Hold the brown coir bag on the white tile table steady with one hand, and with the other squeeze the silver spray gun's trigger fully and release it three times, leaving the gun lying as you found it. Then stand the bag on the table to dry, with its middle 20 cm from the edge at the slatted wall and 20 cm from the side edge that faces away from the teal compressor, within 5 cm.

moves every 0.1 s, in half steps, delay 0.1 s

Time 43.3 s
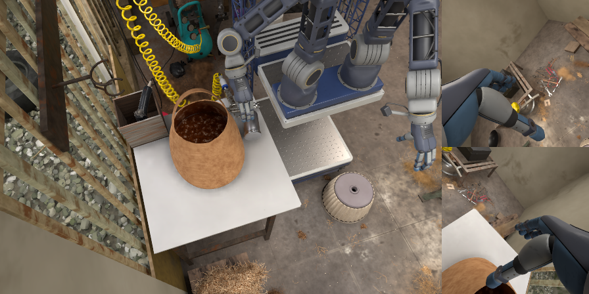C562 R504721405500600500530500405080t513490603i518589604m503590605r489590602e562648462 L621721357500600500471500596080t513510603i518411604m503411605r489410602e622649460

R501498502 L501498502
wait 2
L499498502
Le508500500
hold
R495498506500504500500t500502500i500499500r500497500 L497498505498502501500t500493501i500508501m500508500r500508500
R488494516500520500500t500510503i500495502m500497501 L478496511495510506500t500489501i500512501m500512500r500512500
R479490529500540500500t500502501i500499501m500499500 L459494518493520510500t500489501i500513501m500512500r500512500
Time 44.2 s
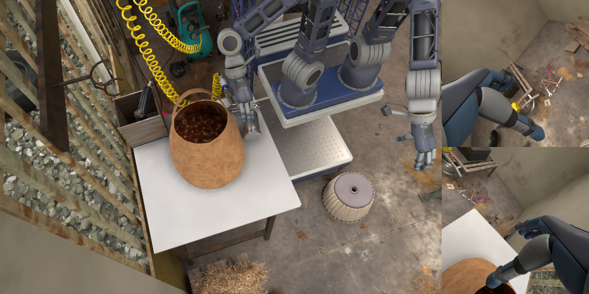C562 R503721405500600501527501404080t513491604i518588605m503590605r489588602e563648462 L620721358499600499472501596080t513507604i518415605m503414605r489414602e623649461

R469484542500560500500i500499501m500497500r500499500 L439494526487532514500t500488500i500511500m500512500r500512500
R461482551500572500500 L425494530486538517500t500491500i500505500m500507500r500507500
R463482552500574500500 L425492530487538518500t500491500i500504500m500503500r500506500
R467486551500568500500 L431492528487536518500t500495500i500504500m500505500r500505500
R471490550500564500500e547508497 L433492526486534517500t500492500i500505500m500503500
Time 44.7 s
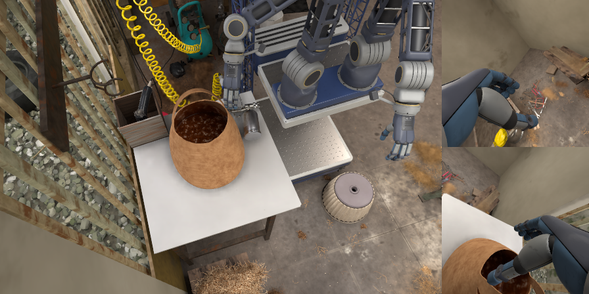C562 R495717417501600501470501405080t512493604i518586605m503587605r490587602e575649468 L603719364484598491501509600051t513492605i518428606m503427605r490428602e622648470

R475492551501564502500e544508487 L434494525486532517500t500500499i500500499m500501500r500501500
R478494552501566502500e543508483 L434494525488534516500t500494500i500503500m500502500r500501500
R477498557500570500500e542508473 L429494527486538517500t500502500i500500499
R479500562500574500500e538510460 L423492529485540519500i500501500
R482504568500578500500e536510452 L419492530483540520500
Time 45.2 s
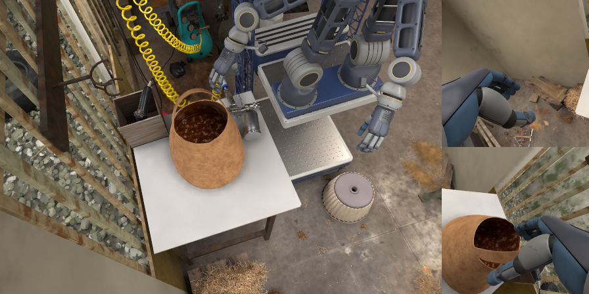C562 R488716431500600500420501440080t512492604i518586605m503586605r490587602e586652461 L584718370466593488530523593043t513487604i518432605m504431605r490431602e622648472

R487508570500580500500e528508459 L419492528483542520500
R492514571500582500500e519506465 L417492528483544522500
R495516570500582500500e510504464 L415492531483544522500
R499520569500582500500e501502462 L415492531483542522500
R501522568500584500500e489500464 L417492528483542520500
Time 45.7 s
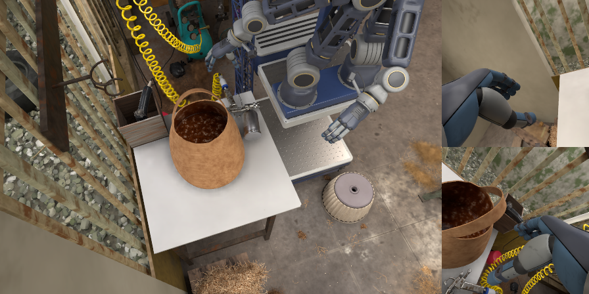C562 R486719449501600500400501509080t512492604i518586605m503586605r490587602e590653451 L561716378445583492556544571045t513489604i518432605m504432605r490431602e621648464

R504528565500584500500e477496471 L417494528483542520500
R504534563500582500500e463490486 L417494528483542522500e494514437
R505538561500582500500e447484503 L417494530485542521500e494518431
R504544557500584500500e430480518 L417492528485542519500
R502550551501584502500e413480531 L415494529483542520500
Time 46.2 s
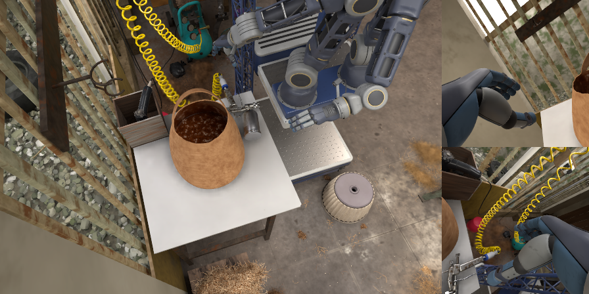C562 R487728465501600500434501575080t512492604i518586605m503586605r490587602e578650449 L539714385430571505567564538045t513489604i518432605m504432605r490431602e618652448

R502556543501582502500e400482537 L415494529483542522500
R502560537500582500500e389488532 L415494529485542521500
R501564531500584500500e381496522 L415494529485542519500
R501566525500584500500 L415494529483542520500
R501568518500582500500 L415494529483542520500
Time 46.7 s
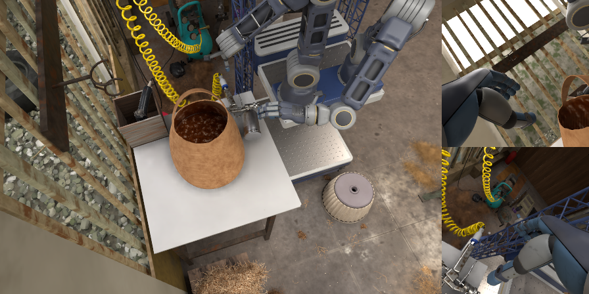C562 R487744475501600500504500600080t512492604i518586605m503586605r490587602e549648456 L515713393423560524562579502045t513489604i518432605m504432605r490431602e610663428

R502568514500582500500 L415496531485542519500
R500570508500582500500e390528493 L416500533485542521500
R499570504500582500500e395534489 L417504537485542521500
R499570504502580499500e403540489 L419508538483542520500
R502570506500572500500e412542492 L421512542483542520500
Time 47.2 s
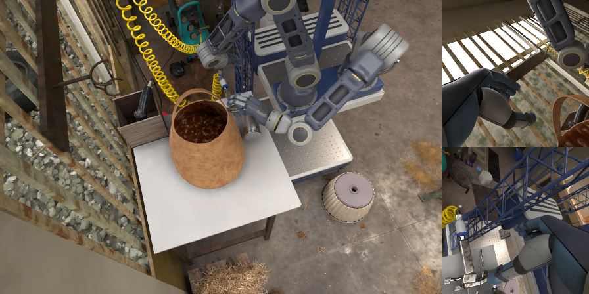C562 R487763477501600500571500570080t512492604i518586605m503586605r490587602e520656454 L493713402427551546541586469045t513489604i518432605m504432605r490431602e593681414

R501570504501556502500e424542489 L424518545485540521500
R499568502501532502500e435540484 L427524548487536518500
R499568504e442540486 L433528551487530514500
R501564504e448540480 L442530550492518509500
R501556504e455538480 L451528546
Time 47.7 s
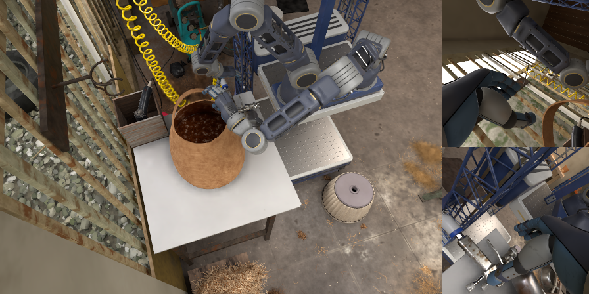C562 R487782478500600501591499542080t512492604i518586605m503586605r490587602e503667450 L474719415437547562514585449045t513489604i518432605m504432605r490431602e570702413

R501542504e467528487 L464522535
R501526504 L478514525
R501512502 L489506514
hold
hold
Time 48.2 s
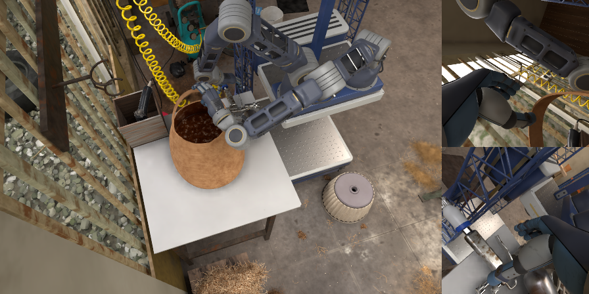C562 R487790478500600500591500542080t512492604i518586605m503586605r490587602e498672448 L467724421438547562513585448045t513489604i518432605m504432605r490431602e566705415

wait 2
R503498503
L503496503
L504496505
R501498504
hold
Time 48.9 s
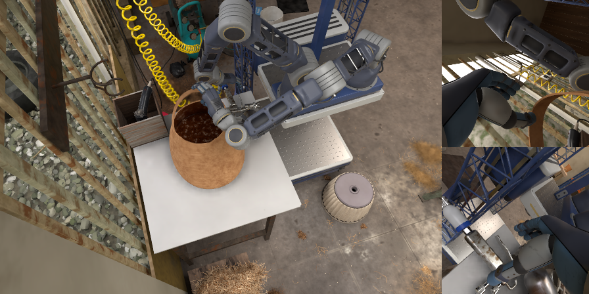C562 R487790478500600500591500542080t512492604i518586605m503586605r490587602e498671448 L467724421437547562513585449045t513489604i518432605m504432605r490431602e566705415

R501498502
R502500501 L499498504t500496500i500504500m500504500r500504500
R507512502 L491506513500502500500t500493499m500502499
R513528502 L479516523t500496500i500504500m500505500r500504500
R520548503 L470522534500504500500i500503500m500501500r500506500
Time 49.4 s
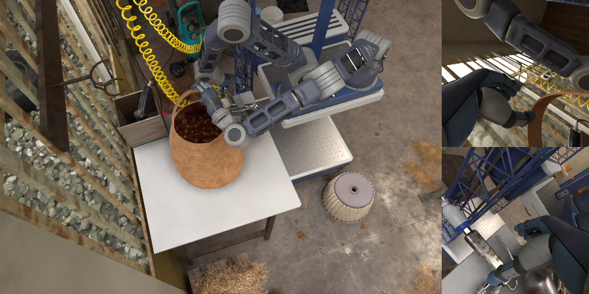C562 R489793478500600500591500542080t512492604i518586605m503586605r490587602e496673448 L465725424438547563512585449037t513485604i518435605m504434605r490435602e564707416

R523562502e461546480 L467524539t500492499i500505500m500503500
R517562501e458552479 L472520533t500497500m500504500
R509554502e463548481 L481512522t500496500i500504500m500505500r500505500
R503540503e472536489 L491506511t500498500i500504500m500505500r500505500
R502526501 L499502504t500497500i500504500m500505500r500505500
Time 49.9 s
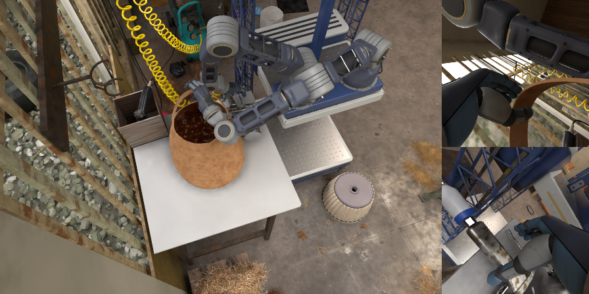C562 R492808478500600500591500542080t512492604i518586605m503586605r490587602e486685444 L458730430439547564512585448027t513480604i518441605m504440605r490442602e559712419

R501512502 Lt500497500i500504500m500505500r500505500
Lt500497500i500504500m500505500r500505500
Lt500497500i500504500m500505500r500505500
Lt500497500i500504500m500505500r500505500
Lt500502500i500504500m500505500r500505500
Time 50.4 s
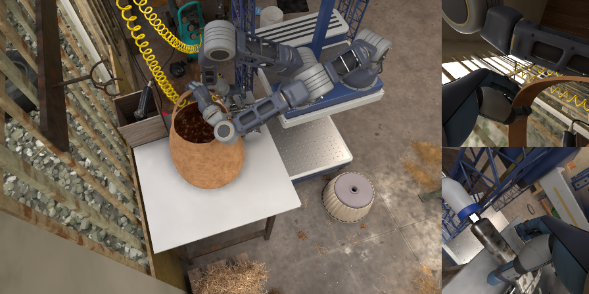C562 R492810478500600500591500542080t512492604i518586605m503586605r490587602e485686444 L458730430439547564512585448016t513476604i518447605m504448605r490449602e559712419

Li500504500m500505500r500505500
Li500505500m500505500r500505500
Li500505500m500505500r500506500
Rt500501500i500499500m500499500r500499500 Li500505500m500505500r500504500
Rt500513500i500488500m500488500r500488500 Li500505500m500505500
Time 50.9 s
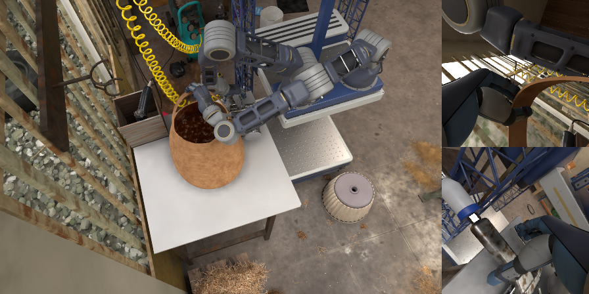C562 R492810478500600500591500542080t512493604i518586605m503586605r490587602e485686444 L458730430439547564512585448012t513479604i518454605m504455605r490457603e559712419

Ri500488500 Lt500497500i500504500m500501500
Rt500512500i500489500m500489500r500489500 Lt501488498i500505498m500502499r500502500
Rt500511500i500504500m500488500r500489500 Lt500494500i500505499m500505500r500504500
Rt500501500i500505500m500488500r500488500 Lt500495500i500504499
Rt500508500i500495500m500499500r500497500 Lt499497501
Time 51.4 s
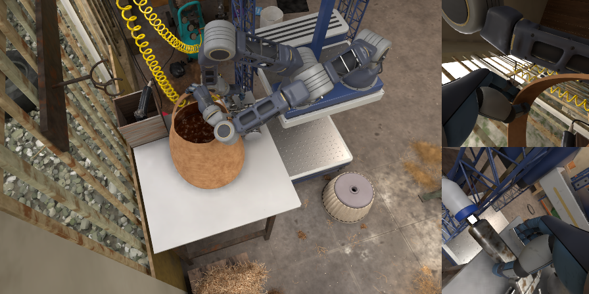C562 R492810478500600500591500542059t512505605i518581605m503572606r490571603e485686444 L458730430439547564512585448002t513474604i518459605m504460606r489461603e559712419

Rt501521498i500485500m500499499r500499500 Lt500495500i500503499
Rt503534494i500479499m500497498 Lt500493500
Rt503534493m500493498r500496499 Lt500492500
Rt502528493i499484498m500490498r500495499 Lt500488497i499506498m500505498
Rt500507499i499495500m500497500r500497500 Lt502477490i498513494m501508495
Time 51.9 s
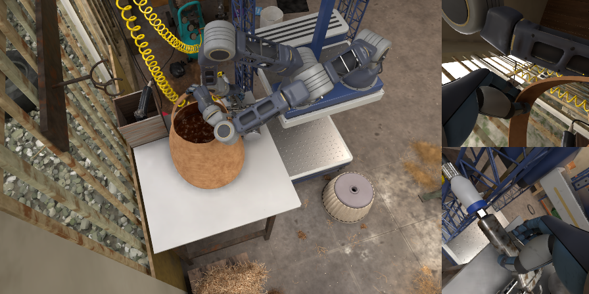C562 R492810478500600500591500542037t513520604i518569605m503570604r489571602e485687444 L458730430439547564512585448000t513471606i518458606m503460607r490462602e559712419

Rt499491501i500503500m500502501r500501500 Lt504467483i497520490m501511493
Rt499489501i500506501m500505501r500503501
Rt500490500i500506500m500506500r500505500
Rt500486500i500510500m500512500r500511500
Rt500487499m500512499r500512499
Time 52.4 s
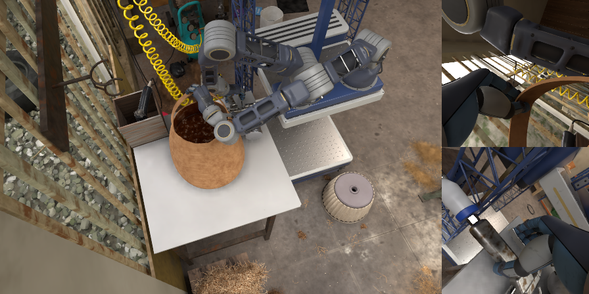C562 R492810478500600500591500542061t513504605i517579606m503577605r489577603e485686444 L458730430439547564512585448000t513471605i518459605m504461606r490462602e559712419

Ri500509499m500508500r500507499
Rt500498500i500501500m500500499r500500499
Rt500513500i500489500m500488500r500488500
Ri500488500m500488500r500487500
Ri500490500m500487501r500487500
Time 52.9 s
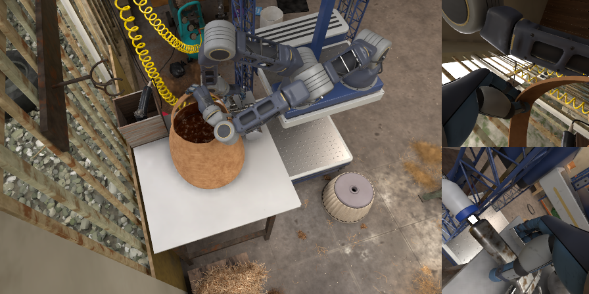C562 R492810478500600500591500542060t513504605i518578606m503576605r489575602e485686444 L458730430439547564512585448000t513471605i518459605m504461606r490462602e559712419

Rt500510500i500505500m500488501r500488500
Rt500507500i500497500m500499500r500499500
Rt501520499i500491500m500498499r500498500
Rt502531495i500481499m500497498
Rt502532494m500493499r501496500
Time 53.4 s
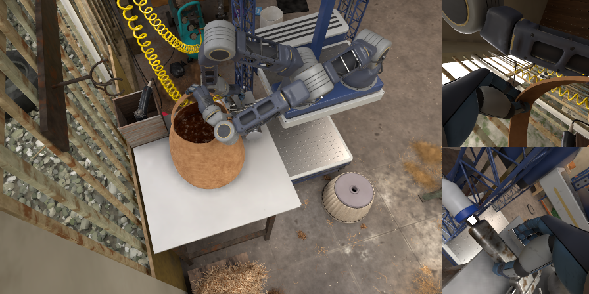C562 R492810478500600500591500542049t513511605i518572606m503572605r489572602e485686444 L458730430439547564512585448000t513471605i518459605m504461606r490462602e559712419

Rt502530492i500483498m500489498r501494500
Ri499483497m500488498r500493499
Rt500509498i500493499m500495499r500497500
Rt500497500i500502500m500502500r500501500
Rt500496500i500505500m500505500r500504500
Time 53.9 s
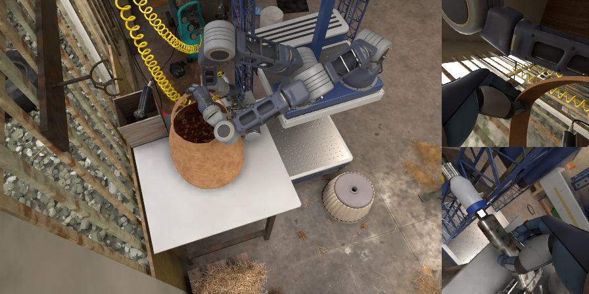C562 R492810478500600500591500542039t514517604i518568605m503569605r490570602e485687444 L458730430439547564512585448000t513471605i518459605m504461606r490462602e559712419

Rt500495500i500506500m500507500r500506500
Rt499487500i500510500m500512500r500511500
Rt499483500i500510501m500514500r500516499
Rt499482499i500508500m501514500r500509500
Rt500492499i500504500m500503500r500501500
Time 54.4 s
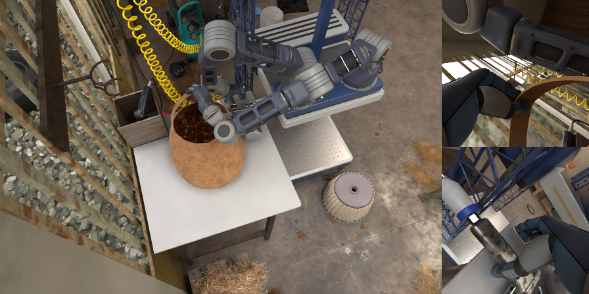C562 R492810478500600500591500542078t512495605i518585605m503587605r489587602e485686444 L458730430439547564512585448000t513471605i518459605m504461606r490462602e559712419

Rt500500499i500498500m500496500
Rt500504500
Ri500497500
Rt500503501r500499500
Rt500514500i500488500m500488500r500488500
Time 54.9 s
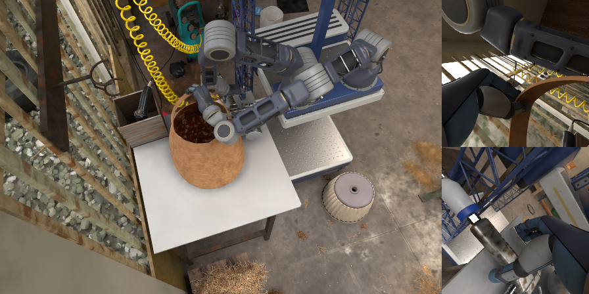C562 R492810478500600500591500542074t513496604i517583605m503583605r489583602e485686444 L458730430439547564512585448000t513471605i518459605m504461606r490462602e559712419

Rm500488500
Rt500511500i500496500m500488500r500489500
Rt500499500i500502500m500495500r500492500
Rt501512500i500495501m500499500r500499500
Rt502525497i500487500m500496499r500498500
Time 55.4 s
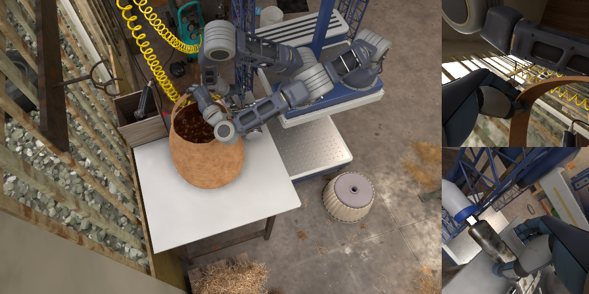C562 R492810478500600500591500542058t513504605i517577606m503573605r489572602e485686444 L458730430439547564512585448000t513471605i518459605m504461606r490462602e559712419

Rt502534494i500482499m500493499r500497500
Rt502530494m500492499r500496500
Rt502527492i500482497m500487498r500494499
Rt501522493i499482497m500488498r500493499
Rt500510498i500492499m500494499r500497500
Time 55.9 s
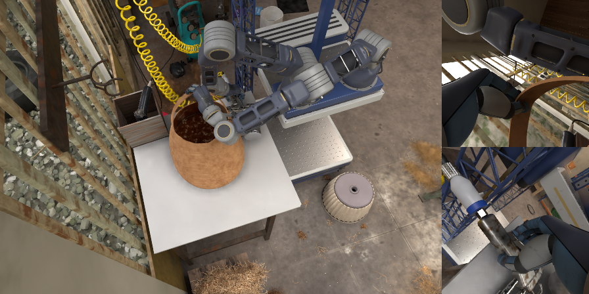C562 R492810478500600500591500542036t514519604i518567605m503568605r489570602e485687444 L458730430439547564512585448000t513471605i518459605m504461606r490462602e559712419

Rt500499500i500502500m500502500r500502500
Rt500498500i500505500m500505500r500505500
Rt500497500i500506500m500507500r500506500
Rt500488500i500509500m500511500r500512500
Rt499482500i500512500m501515500r500516500
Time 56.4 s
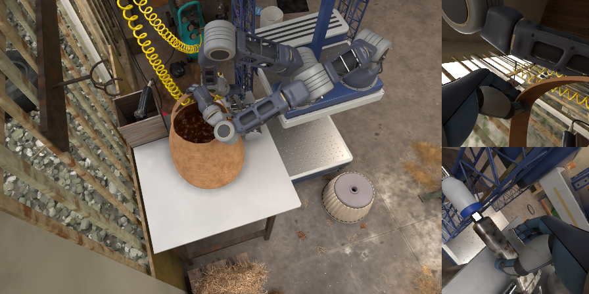C562 R492810478500600500591500542056t514509605i517578605m503577605r489577602e485686444 L458730430439547564512585448000t513471605i518459605m504461606r490462602e559712419

Rt499481498i500510499m501515499r500510500
Rt499489499i500505500m500505500r500501500
Rt500499499i500497500m500496500r500496500
Ri500496500r500496500
Rt500503501m500495500
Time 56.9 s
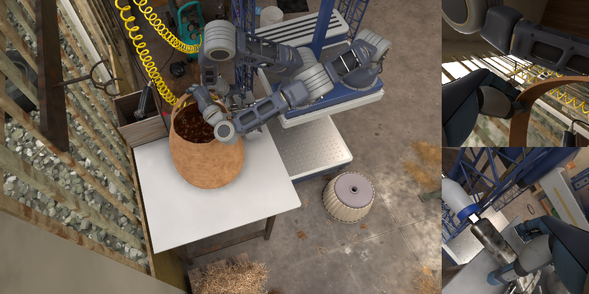C562 R492810478500600500591500542077t513495604i517584605m503585605r489584602e485686444 L458730430439547564512585448000t513471605i518459605m504461606r490462602e559712419

hold
hold
Rt500501500
hold
hold
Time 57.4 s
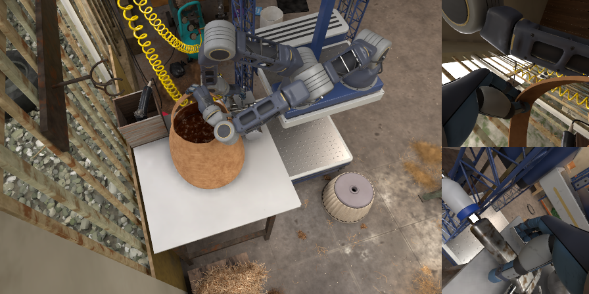C562 R492810478500600500591500542074t513496605i517582605m503583605r489583602e485686444 L458730430439547564512585448000t513471605i518459605m504461606r490462602e559712419

hold
hold
hold
hold
hold
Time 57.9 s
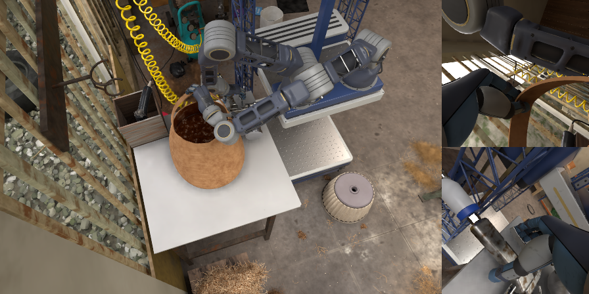C562 R492810478500600500591500542074t513496604i517582605m503583605r489583602e485686444 L458730430439547564512585448000t513471605i518459605m504461606r490462602e559712419

hold
hold
hold
hold
hold
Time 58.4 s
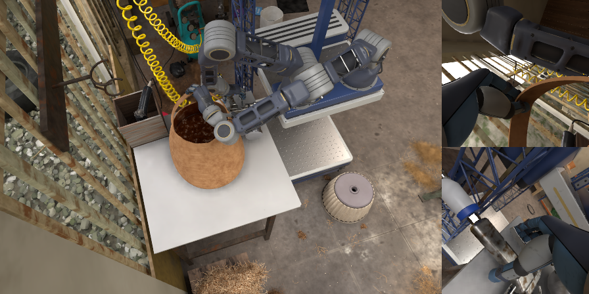C562 R492810478500600500591500542074t513496604i517582605m503583605r489583602e485686444 L458730430439547564512585448000t513471605i518459605m504461606r490462602e559712419

hold
hold
hold
hold
hold
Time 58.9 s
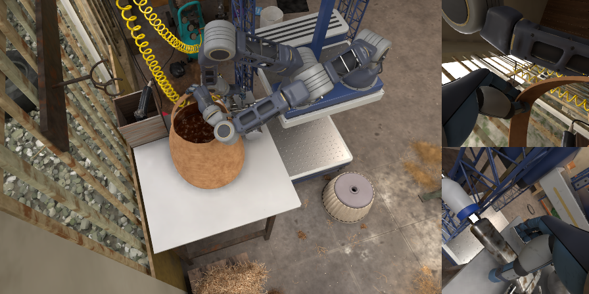C562 R492810478500600500591500542074t513496604i517582605m503583605r489583602e485686444 L458730430439547564512585448000t513471605i518459605m504461606r490462602e559712419

hold
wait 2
Le505508490
Le510514483
Le513518480
Le511518480
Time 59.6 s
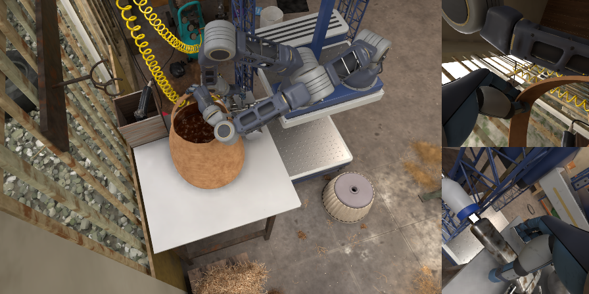C562 R492810478500600500591500542074t513496604i517582605m503583605r489583602e486686444 L458730430439547564512585448000t513471605i518459605m504461606r490462602e561714416

Le511520480
Le511520482
Le510524483
Le508526483
Le508526485
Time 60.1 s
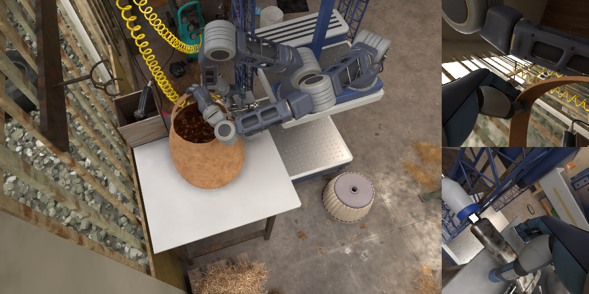C562 R492810478500600500591500542074t513496604i517582605m503583605r489583602e486686444 L458730430439547564512585448000t513471605i518459605m504461606r490462602e564720411

Le507524488
R501496502t500496500i500504500m500503500r500504500 L501496502e504520493
R501484502 L501486498e503510497
R501470502m500503500r500503500 L504474491
R497450503 L507460479
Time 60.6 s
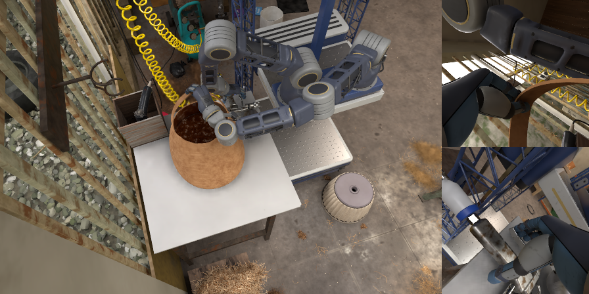C562 R492808478500600500591500542080t513493604i517587605m503585605r489586602e487684444 L458728429439547563512585448000t513471605i518459605m504461606r490462602e564723409

R489436505 L508450471500498500500
R478430511 L512446461500490500500
R473432514e537458514 L512446455501480502500
R471436515 L515448452499472502500
R473444514 L513450452498466501500
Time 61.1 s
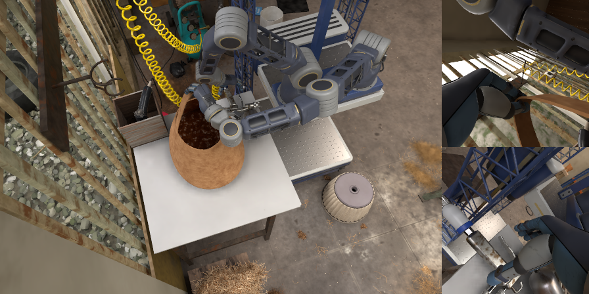C562 R487791480500600500591500542080t513492604i517587605m503586605r489587602e497672446 L460716419433547557516585450000t513471605i518459605m504461606r490462602e571716406

R480460510 L510456449500462500500
R488474508 L503462445500462500500
L495472441500464500500
R499496502 L487480441500464500500
L479490442500464500500
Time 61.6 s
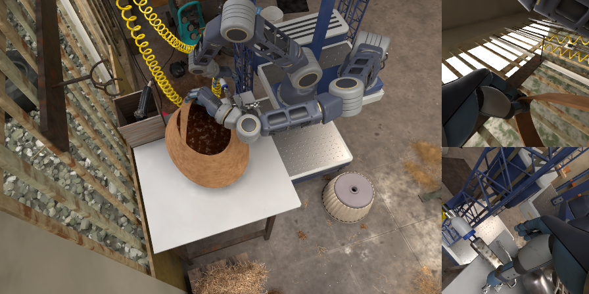C562 R483783482500600500591500542080t513492604i517587605m503586605r489587602e500670446 L460707403418547532532585458000t513471605i518459605m504461606r490462602e582709401

L474494441500462500500
L473496441500462500500
L473496441500464500500
L473498443498464501500
L473498441498462501500
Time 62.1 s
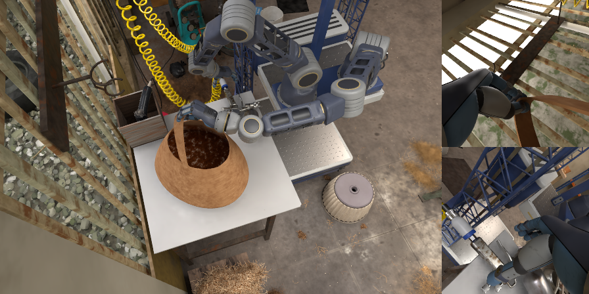C562 R483783482500600500591500542080t513492604i517587605m503586605r489587602e500670446 L453706385412547503544585471000t513471605i518459605m504461606r490462602e581710402

L471500444500462500500
L472510448500466500500
L478528459500472500500
L478546473500478500500
L476556488
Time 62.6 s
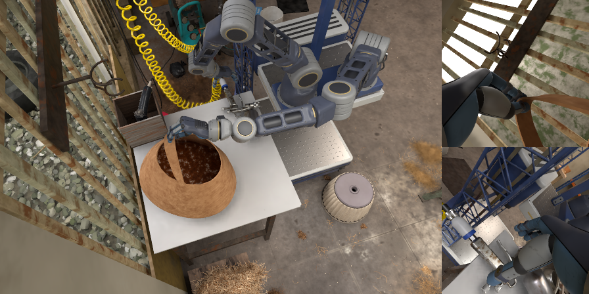C562 R483783482500600500591500542080t513492604i517587605m503586605r489587602e500670446 L446711371415547477551585485000t513471605i518459605m504461606r490462602e574720403

L470558505
L467552509
L465546510
L471538508
L479532506
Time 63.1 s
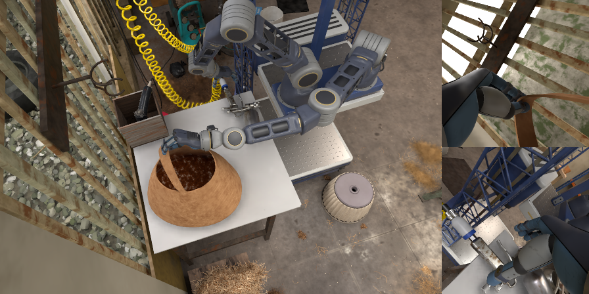C562 R483783482500600500591500542080t513492604i517587605m503586605r489587602e500670446 L437725371415547474551585487000t513471605i518459605m504462606r490462602e565730408

L488522503
L495514504
hold
hold
hold
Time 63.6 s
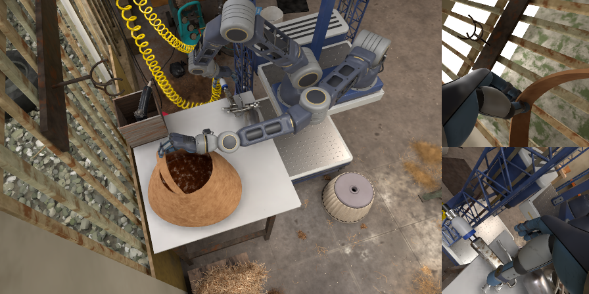C562 R483783482500600500591500542080t513492604i517587605m503586605r489587602e500670446 L435730371415547474551585487000t513471605i518459605m504461606r490462602e562732410

Lt504469485i498517491m500509495
Lt502479491i499508496m500501497r499495500
Lt501496498i500494500m499490500r499488500
Lt500506499i500488501m499486500r500486500
Lt500508500i499486501m499488500
Lt500509501i499488500m500490500r501493500
Lt500504500i500495499m500495500r500495500
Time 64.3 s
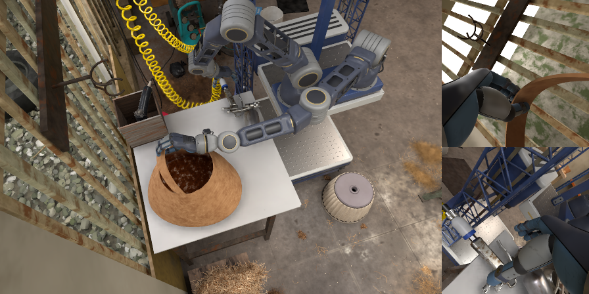C562 R483783482500600500591500542080t513492604i517587605m503586605r489587602e500670446 L435730371415547474551585487014t513475604i518447606m503448605r489448602e562732410

Lt500501500
Li500501500
hold
L505496503t500508500i500492500m500491500r500491500
L516490506t500520500i500480500m500483500r500483500
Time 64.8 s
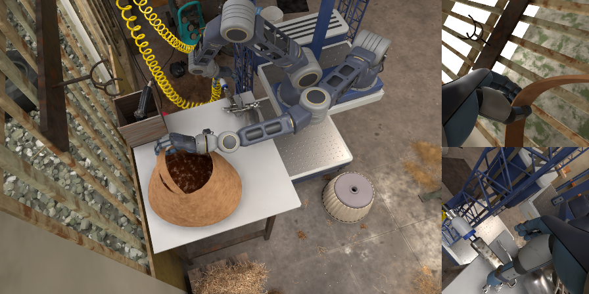C562 R483783482500600500591500542080t513492604i517587605m503586605r489587602e500670446 L435730371415547474551585487022t513478604i517443605m503443605r489443602e562732410

L530482510t500524500i500476500m500478500r500476500
L551470517t500519500m500482500
L565456523
L575448522
L573444522
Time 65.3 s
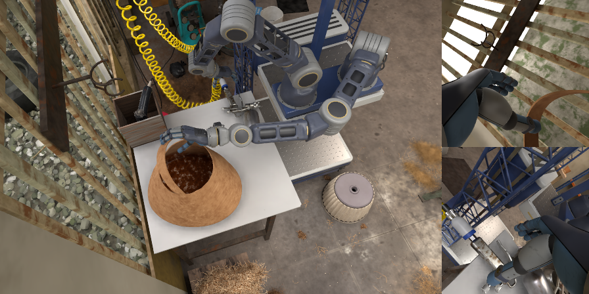C562 R483783482500600500591500542080t513492604i517587605m503586605r489587602e500670446 L448722375415547474551585487070t513502605i517420606m503420605r489419602e580734397

L568444520
L557450517
L541462511
L526476509
L512488507
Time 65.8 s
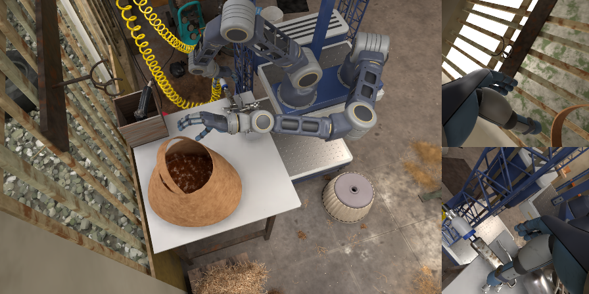C562 R483783482500600500591500542080t513492604i517587605m503586605r489587602e500670446 L462711378415547474551585487070t513502605i517419606m503420605r489419602e593729392

hold
hold
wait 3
L499498502
hold
hold
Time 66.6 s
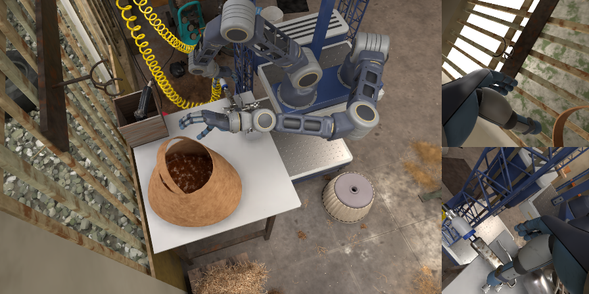C562 R483783482500600500591500542080t513492604i517587605m503586605r489587602e500670446 L462710378415547474551585487070t513502605i517419606m503420605r489419602e593729392

L501498504
hold
hold
hold
hold
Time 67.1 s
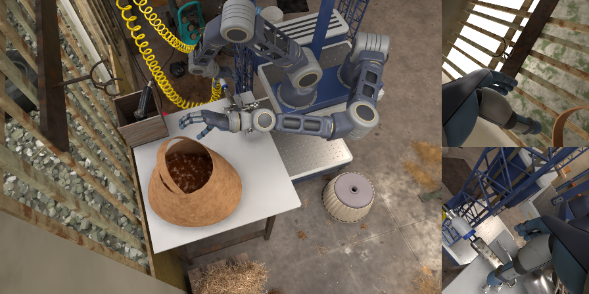C562 R483783482500600500591500542080t513492604i517587605m503586605r489587602e500670446 L462710378415547474551585487070t513502605i517419606m503420605r489419602e593729392

hold
hold
hold
hold
hold
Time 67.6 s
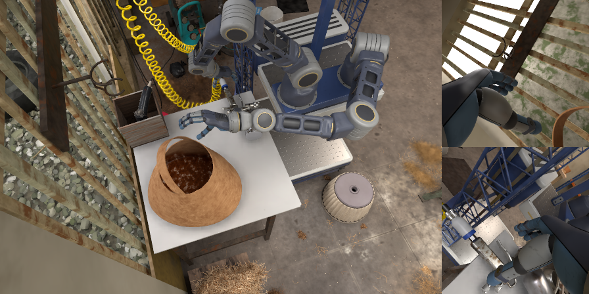C562 R483783482500600500591500542080t513492604i517587605m503586605r489587602e500670446 L462710378415547474551585487070t513502605i517419606m503420605r489419602e593729392

done
